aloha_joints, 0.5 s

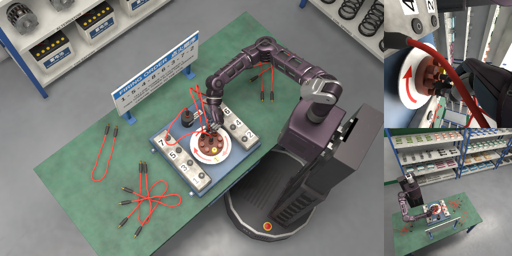R joints 74 20 -89 95 127 -53 -125, 381 140 134, 15 70 -70, -97 25 5, 3, tips 10 28 104, 13 49 106, 5 38 53, -8 36 47, -18 35 43. Torso joints 654. Base. Camera 90 721 1744, 20 -32 -93, -82 -57 1
[1.296, 0.357, -1.553, 1.666, 2.208, -0.929, -2.176, 0.04, 0.010, 0.028, 0.104, 0.013, 0.049, 0.106, 0.005, 0.038, 0.053, -0.008, 0.036, 0.047, -0.018, 0.035, 0.043, 0.654, 0.000, 0.000, 0.000]

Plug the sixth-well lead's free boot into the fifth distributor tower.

[1.275, 0.341, -1.559, 1.623, 2.199, -0.950, -2.201, 0.00, 0.015, 0.052, 0.094, 0.018, 0.024, 0.094, 0.005, 0.038, 0.053, -0.009, 0.036, 0.047, -0.018, 0.035, 0.043, 0.653, 0.000, 0.000, 0.000]
